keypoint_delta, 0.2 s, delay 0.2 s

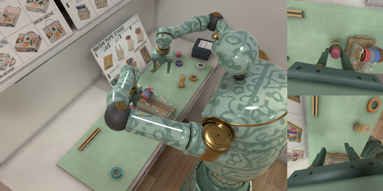R 101 906 1037, 0 100 0, 99 -1 -15, 60. L -54 937 797, 1 100 0, 65 0 76, 38. Base. Camera 1048, 0 73 68, 100 0 0

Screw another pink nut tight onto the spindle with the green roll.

R500500500500500500500500500 L501498500473501512524500487 B500500500
